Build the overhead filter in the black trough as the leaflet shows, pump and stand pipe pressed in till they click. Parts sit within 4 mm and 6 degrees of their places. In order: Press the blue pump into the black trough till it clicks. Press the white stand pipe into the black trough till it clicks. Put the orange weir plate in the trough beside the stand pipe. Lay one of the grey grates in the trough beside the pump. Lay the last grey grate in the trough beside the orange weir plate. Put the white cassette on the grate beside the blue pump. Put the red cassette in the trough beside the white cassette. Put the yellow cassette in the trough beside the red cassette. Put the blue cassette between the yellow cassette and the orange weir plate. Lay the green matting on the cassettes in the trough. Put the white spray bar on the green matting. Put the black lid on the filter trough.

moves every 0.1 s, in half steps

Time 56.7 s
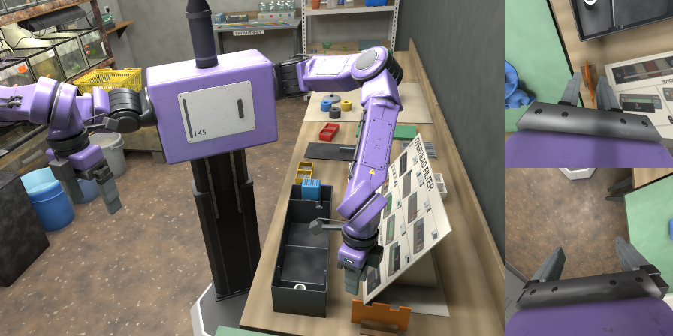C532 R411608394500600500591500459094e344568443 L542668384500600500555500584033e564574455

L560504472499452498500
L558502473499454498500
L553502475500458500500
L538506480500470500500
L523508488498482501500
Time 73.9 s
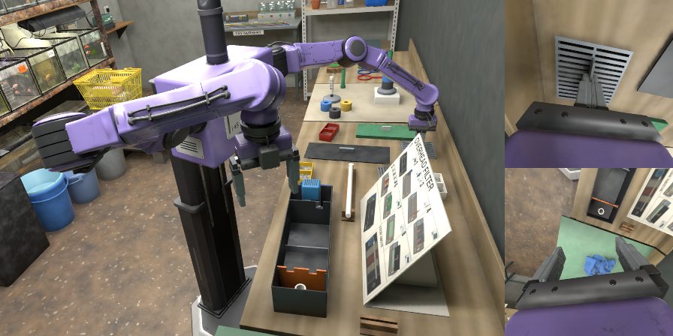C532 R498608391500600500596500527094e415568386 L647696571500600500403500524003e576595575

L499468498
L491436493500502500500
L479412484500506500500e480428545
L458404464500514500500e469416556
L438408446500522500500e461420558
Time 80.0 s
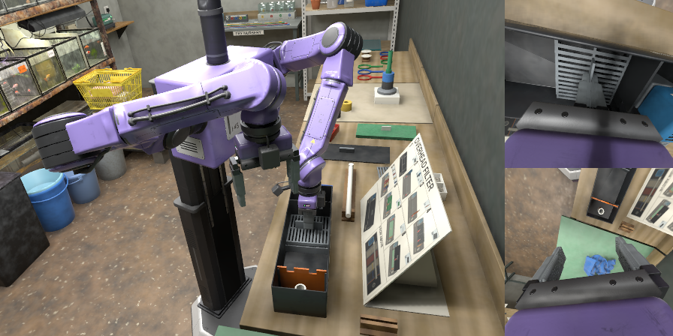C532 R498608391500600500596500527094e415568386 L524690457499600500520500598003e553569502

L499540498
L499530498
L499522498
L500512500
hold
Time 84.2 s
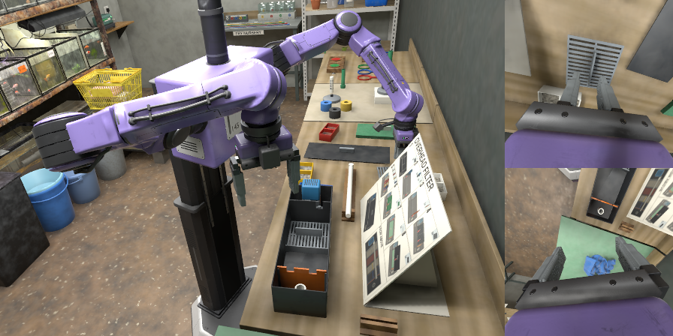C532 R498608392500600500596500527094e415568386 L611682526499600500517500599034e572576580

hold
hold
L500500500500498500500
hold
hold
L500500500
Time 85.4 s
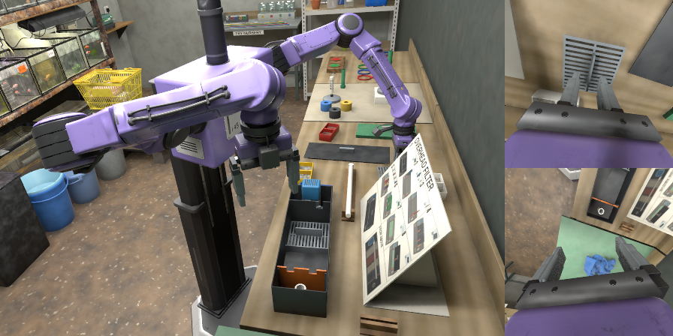C532 R498608392500600500596500527094e415568386 L611688527499600500516500599034e573578579

L500562506
L499548504
L498528501
hold
hold
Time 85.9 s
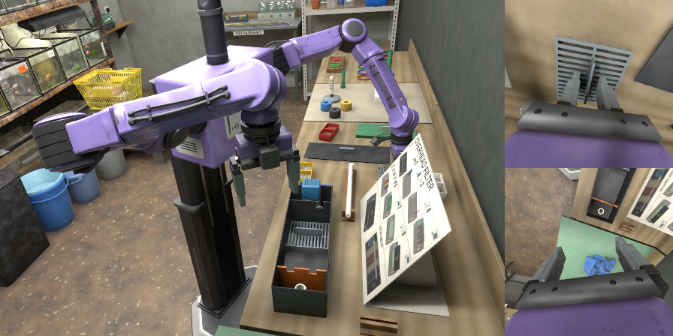C532 R498608391500600500596500527094e415568386 L611696527500600500516500599034e575582575

L500500500
L500500500500500500466
hold
hold
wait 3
L500486500e496498512
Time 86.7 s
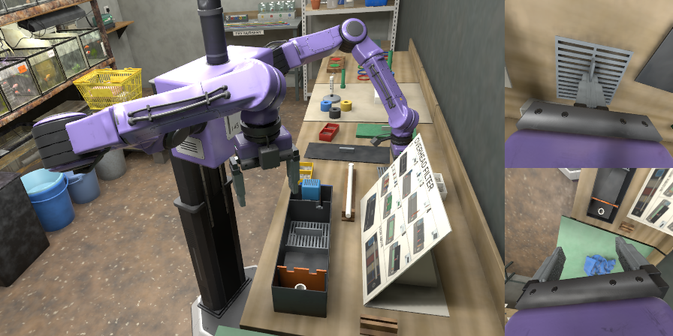C532 R498608391500600500596500527094e415568386 L611696527500600500516500599003e575582575

L498468501
L491436499500498500500
L477412500500494500500
L451400494501488502500e466452553
L426402490501482502500e462454554
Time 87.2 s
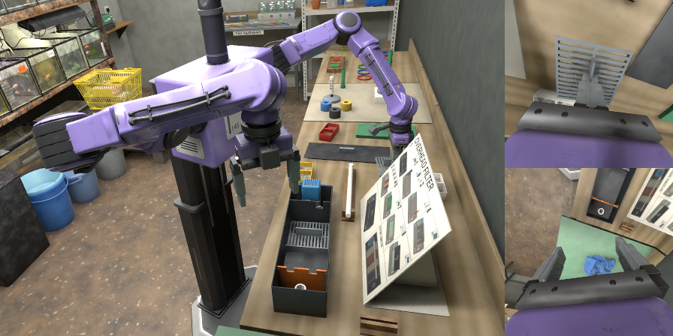C532 R498609391500600500596500527094e415568386 L608683527501600499513501599003e571575582

L409410481501478502500e462458548
L400416476501476502500
L395424467501472502500
L394430457501470502500
L395438444503468501500e487434469
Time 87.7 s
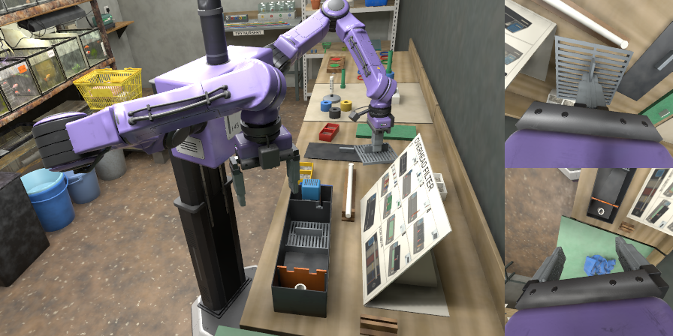C532 R498608392500600500596500527094e415568386 L587665521501600499494501600003e564565589

L399444432501468502500e493434445
L405452419501466502500e498434422
L412462408501466502500e499436403
L423472398501464502500e502444385
L431482389499466503500e499456373
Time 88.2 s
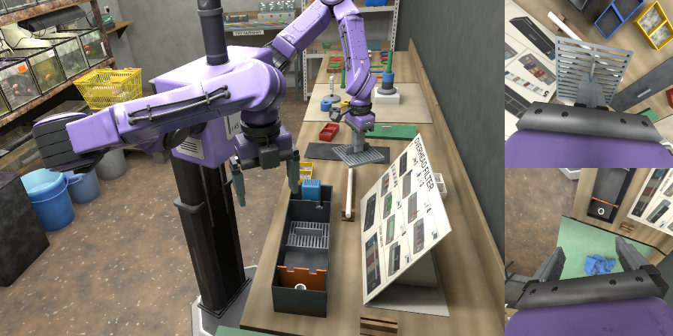C532 R498608392500600500596500527094e415568386 L567655504501600501470500595003e563550571

L443498387498468501500e501470370
L454514393498472501500e500488375
L471528423498482501500
L484532455498490501500
L494526483
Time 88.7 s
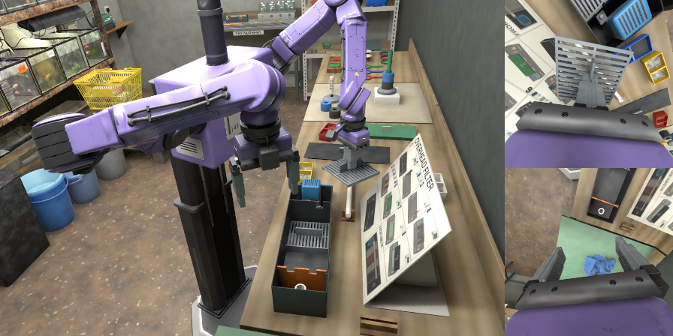C532 R498609391500600500596500527094e415568386 L559657484500600501453499588003e563547547

L498514494498498501500
hold
L500500500
hold
hold
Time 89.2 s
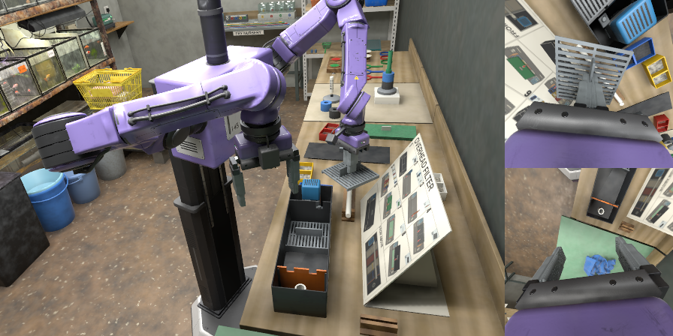C532 R498608391500600500596500527094e415568386 L559659484500600500452500588003e564548546

B500500494
B500500483
B500500468
R495500498 L497498497 B500500456
B500500446
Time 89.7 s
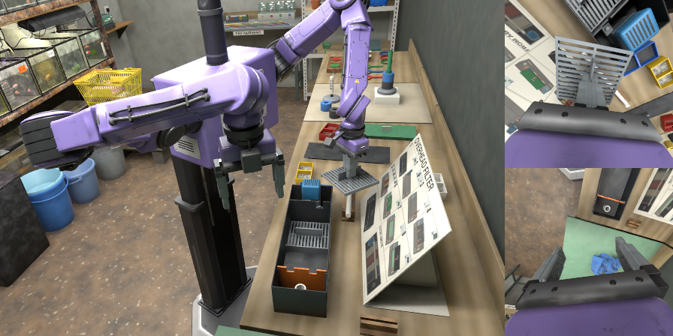C532 R488608389500600500598500519094e405568390 L556659476500600500460500591003e566548537

B500500437
B500500430
L500500500 B500500425
B500500422
R498500501 L499500498500502500500 B500500421
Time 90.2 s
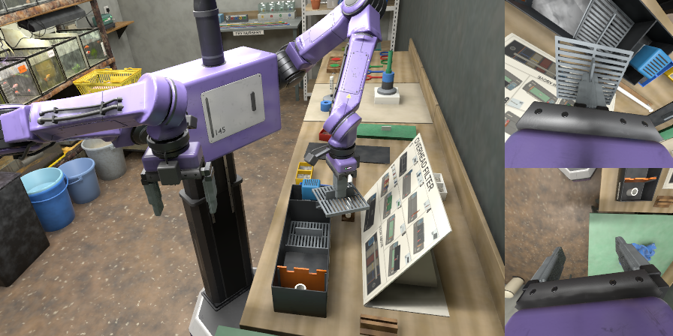C532 R455608385500600500600500494094e375569408 L543659451500600500484500599003e569548508

B500500423
B500500426
B500500432
L501500504 B500500439
B500500449
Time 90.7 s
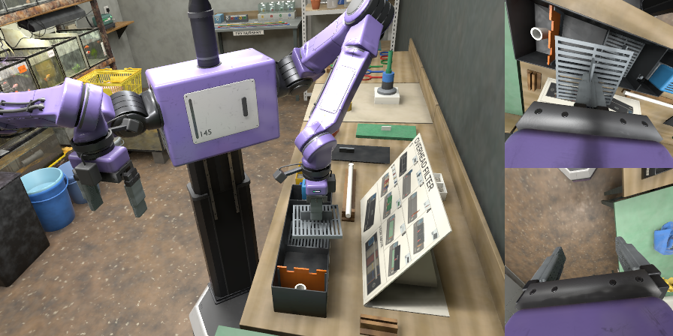C532 R422609390500600500595500468094e351569433 L524659431500600500511500599003e564548479

B500500460
B500500473
R504500501 B500500485
R506498500 L504500501500498500500
hold
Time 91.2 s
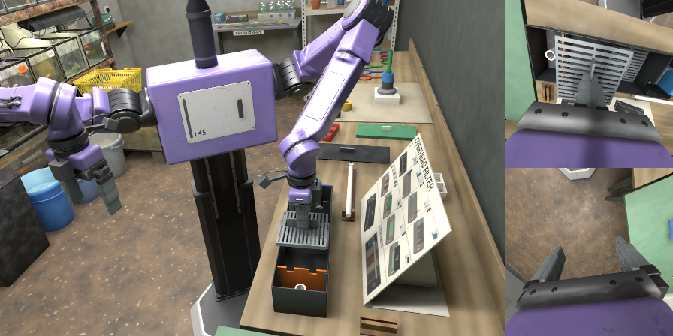C532 R411609394500600500591500459094e344569443 L517659425500600500520500598003e561548470

hold
R500500500
L498498501
hold
hold
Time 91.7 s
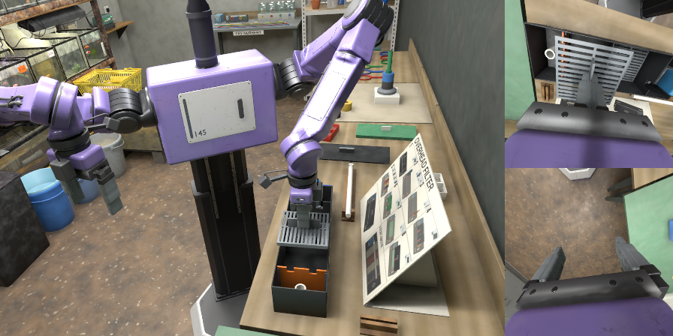C532 R411608394500600500591500459094e345568443 L517659426500600500520500598003e561548470

hold
hold
hold
hold
L501520502499500496500
L503540501499500490500
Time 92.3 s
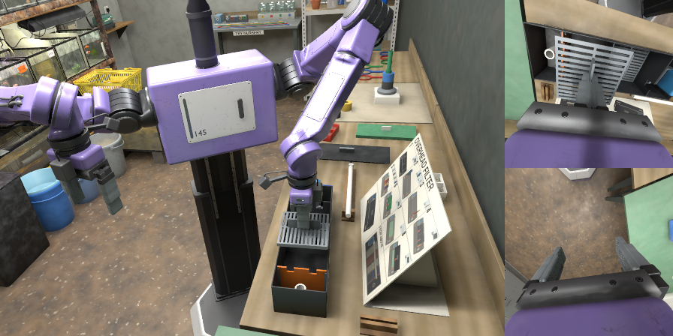C532 R412608394500600500591500459094e345568443 L517661426501600500520500598003e560548470

L503556503497500486500
L503558501497502486500e455512457
L501550502
L501538502
L497524503
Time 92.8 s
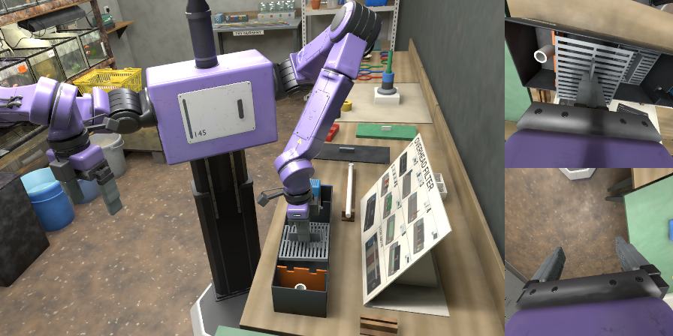C532 R411609394500600500591500459094e345568443 L518671426508600499520500598003e552550462

L492516503
L492516503501500508500
L496522499503500514500
L504532499503500514500
L504544499501500510500e525538487
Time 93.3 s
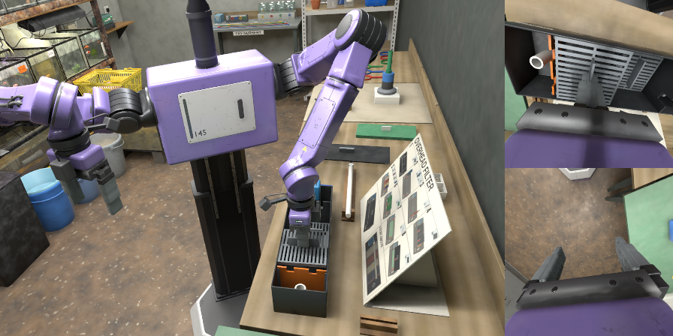C532 R412608394500600500591500460094e345568443 L517677426502600500520500598003e554554460

L504554494500500506500
L500562494
L500564494
L499562496
L500552500
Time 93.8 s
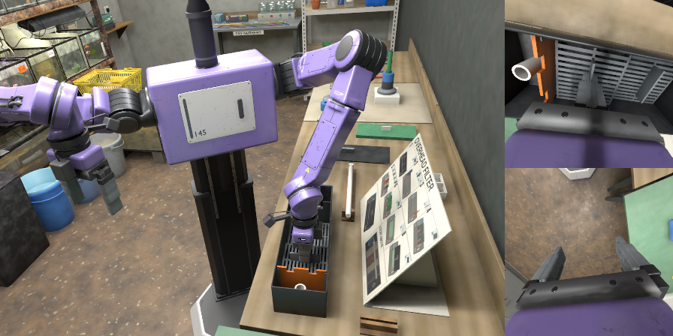C532 R412608394500600500591500459094e345568443 L517690425500600500520500598003e554563454

L501540502e487528481
L501530502e493522487
L501522502e499518492
L501512502
hold
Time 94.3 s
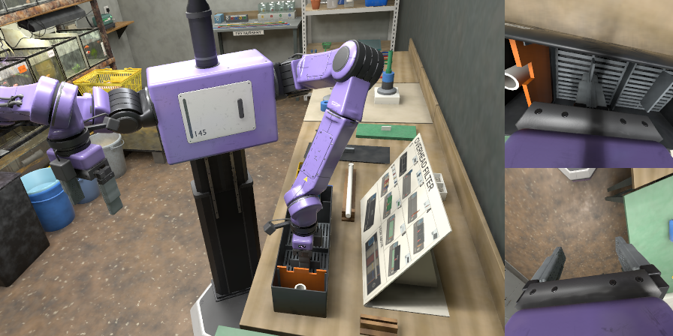C532 R411608394500600500591500459094e345568443 L517695425500600500520500598003e552568451

hold
hold
L503504501500500500517
hold
hold
hold
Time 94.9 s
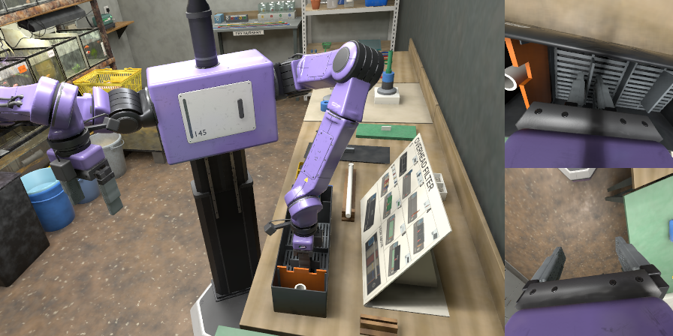C532 R412608394500600500591500459094e345568443 L517696426500600500520500598020e552568450

L498496501
L498486501
L500474500
L500456500
L500442500e521462529
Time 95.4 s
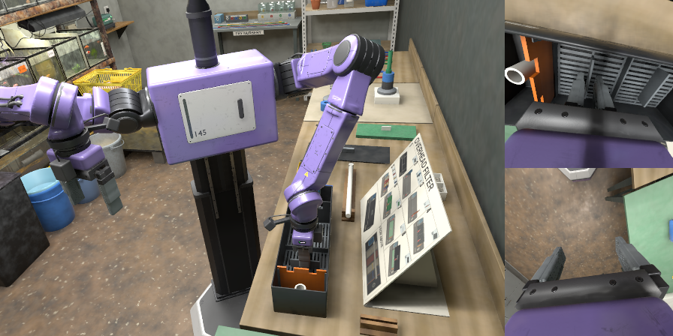C532 R412608394500600500591500459094e345568443 L517691426500600500520500598020e552565452

L500422500e527452539
L500408500e530446549
L500396500e528442556
L498394501e527444558
L498394501e526448561
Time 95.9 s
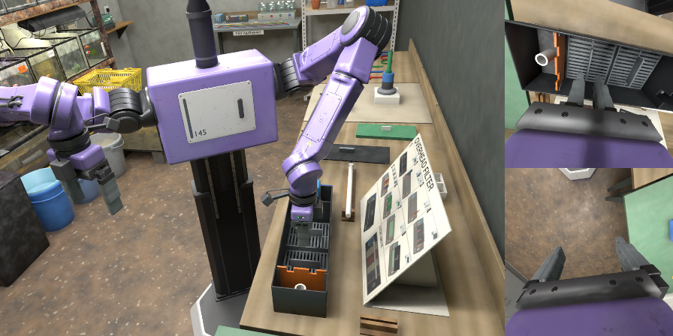C532 R412608394500600500591500459094e345568443 L517670425500600499520501598020e558554463

L499400503e521456558
L501418502
L501442502
L500468500
hold
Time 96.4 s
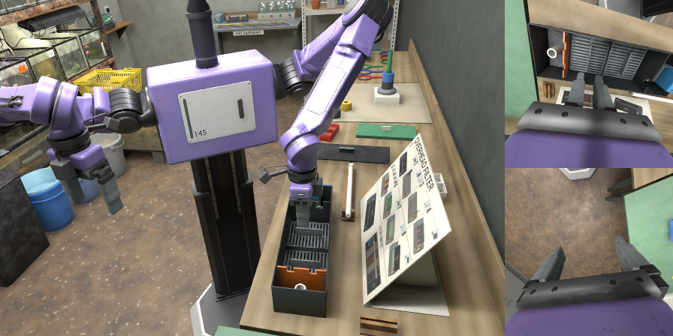C532 R412608394500600500591500459094e345568443 L517656426500600500520500598020e561546472

L499496498
hold
hold
B500500501
B500500510
B500500527
